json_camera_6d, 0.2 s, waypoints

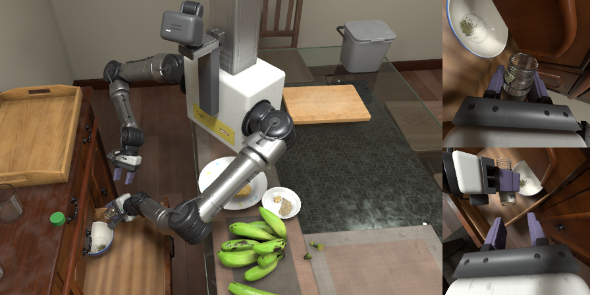R -390 125 1477, -25 96 12, -94 -27 21, 42. L -420 245 1450, -79 23 58, -38 -91 -16, 42. Base. Camera 1391, 1 -71 -71
{"right": {"position": [-0.390, 0.125, 1.477], "rotation": [-0.234, 0.058, -0.971, -0.939, -0.272, 0.210], "gripper": 0.042}, "left": {"position": [-0.420, 0.245, 1.450], "rotation": [-0.487, 0.347, -0.801, -0.381, -0.910, -0.162], "gripper": 0.042}, "base": [0.000, 0.000, 0.000]}

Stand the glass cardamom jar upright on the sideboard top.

{"right": {"position": [-0.390, 0.125, 1.477], "rotation": [-0.234, 0.058, -0.971, -0.939, -0.272, 0.210], "gripper": 0.042}, "left": {"position": [-0.419, 0.244, 1.447], "rotation": [-0.486, 0.339, -0.806, -0.377, -0.913, -0.156], "gripper": 0.033}, "base": [0.000, 0.000, 0.000]}
